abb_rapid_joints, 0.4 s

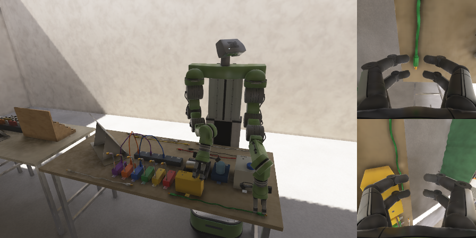R joints -23 -9 78 46 16 -104 55, 614 -47 141, 52 -8 -85, 85 -1 52, 26, tips 18 -21 130, 18 21 131, -18 21 130, -18 -21 131. L joints 4 22 53 22 37 -119 35, 622 254 41, 0 6 -100, -100 1 0, 25, tips 18 21 131, 18 -21 130, -18 -21 131, -18 21 130. Torso joints 674. Base. Camera 1449 133 827, -88 -29 -38, -30 95 -3
T_ROB_R: MoveAbsJ [-23.1,-9.4,77.6,45.6,16.4,-104.0,54.7], vmax, fine, tool0;
T_ROB_R: g_MoveTo 26.3;
T_ROB_R: Set_thumb [18.2,-21.3,130.2];
T_ROB_R: Set_index [18.4,21.0,130.8];
T_ROB_R: Set_middle [-18.4,20.7,130.2];
T_ROB_R: Set_ring [-18.4,-21.1,130.7];
T_ROB_L: MoveAbsJ [4.2,22.0,52.8,21.7,36.5,-118.7,34.8], vmax, fine, tool0;
T_ROB_L: g_MoveTo 25.3;
T_ROB_L: Set_thumb [18.1,20.6,130.9];
T_ROB_L: Set_index [18.4,-20.7,130.5];
T_ROB_L: Set_middle [-18.4,-20.9,130.6];
T_ROB_L: Set_ring [-18.4,21.2,130.5];
Set_torso [674.1];
Set_base [0.0,0.0,0.0];

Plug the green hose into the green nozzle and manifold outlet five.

T_ROB_R: Set_index [18.4,20.2,130.8];
T_ROB_R: Set_middle [-18.4,20.7,130.1];
T_ROB_R: Set_ring [-18.4,-21.6,130.3];
T_ROB_L: MoveAbsJ [3.3,22.0,47.1,22.9,32.6,-111.2,31.5], vmax, fine, tool0;
T_ROB_L: g_MoveTo 14.4;
T_ROB_L: Set_thumb [18.1,14.7,130.9];
T_ROB_L: Set_index [18.4,-15.7,130.5];
T_ROB_L: Set_middle [-18.4,-15.9,130.6];
T_ROB_L: Set_ring [-18.4,16.2,130.5];
Set_base [-0.1,-0.2,0.0];
